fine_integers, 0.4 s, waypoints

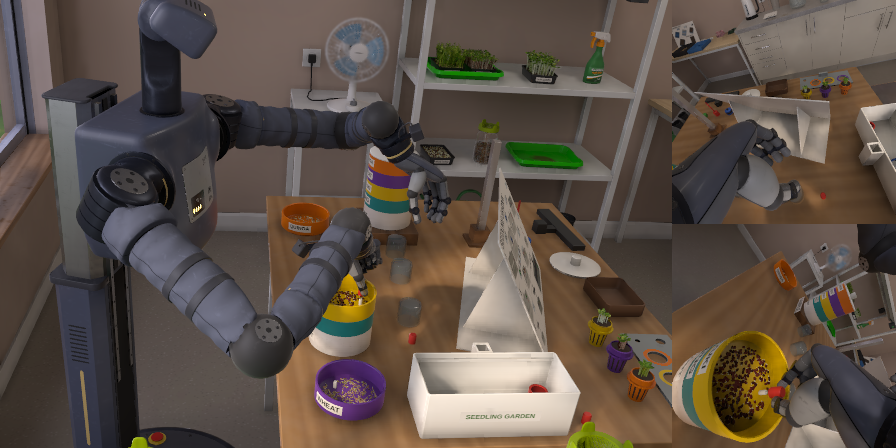R 448 67 132, 32 10 -94, -26 97 1, 3, tips 15 33 124, 16 58 126, 7 45 62, -10 43 56, -22 42 51. L 556 144 275, 14 -32 -94, -80 -60 8, 33, tips 15 -23 124, 21 -71 125, 4 -71 126, -12 -71 122, -28 -74 109. Base. Camera 578 -1170 885, -14 88 -44, 98 20 8
44829,6732,13194,-3643,27800,777,313,1501,3332,12409,1606,5792,12574,652,4498,6239,-986,4252,5579,-2221,4186,5057,55561,14360,27508,25878,-12723,4050,3327,1524,-2262,12447,2134,-7090,12504,439,-7089,12558,-1226,-7144,12164,-2795,-7355,10941,0,0,0

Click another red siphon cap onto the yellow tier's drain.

44777,6800,11918,-3650,27872,837,0,1590,4448,12117,1780,4645,12192,649,4496,6223,-995,4268,5567,-2171,4141,5083,55594,14355,27514,25877,-12723,4053,3290,1530,-2276,12403,2131,-7094,12502,344,-7016,12526,-1224,-7161,12168,-2789,-7373,10942,-1,0,7
